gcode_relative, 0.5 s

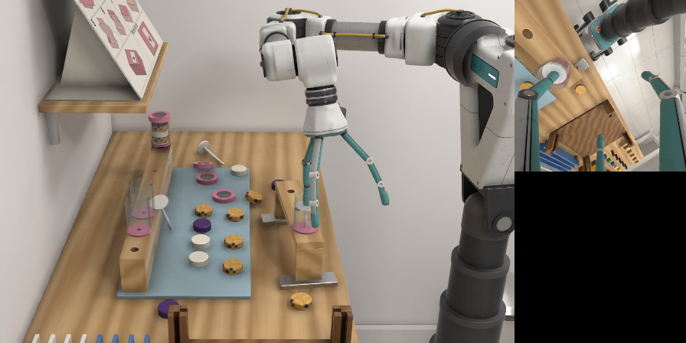R 343 38 199, -12 28 -95, -39 87 30, 175, tips 0 -96 199, 83 48 200, -83 48 199. Base. Camera 685 1235 868, -14 -89 -43, -99 15 1

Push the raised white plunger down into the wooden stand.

G91 G1 X0.3 Y0.3 Z-42.1
